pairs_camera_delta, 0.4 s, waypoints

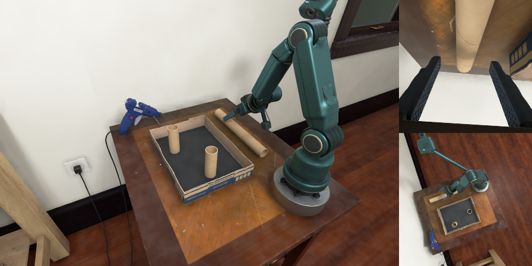R 138 -68 830, -32 20 93, -89 27 -37, 68. Camera 1108, 1 -80 -60

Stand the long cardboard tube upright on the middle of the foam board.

position x=-1 y=+35 z=+25 rotation rx=+0.0 ry=-0.1 rz=+0.0
